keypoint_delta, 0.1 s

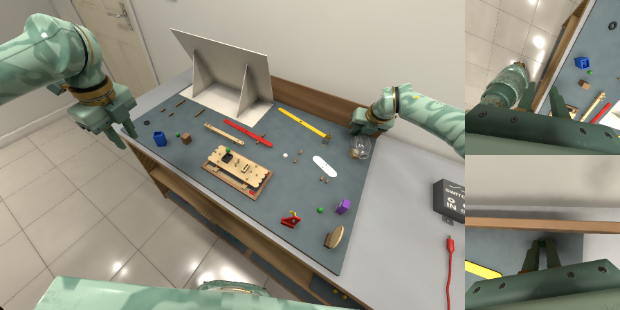R 476 482 495, 13 93 36, 94 0 -34, 14. L -266 325 308, -1 100 1, 43 0 90, 30. Base. Camera 511, 0 78 62, 100 0 0

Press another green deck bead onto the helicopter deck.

R500490499512499496486499506 L500500500
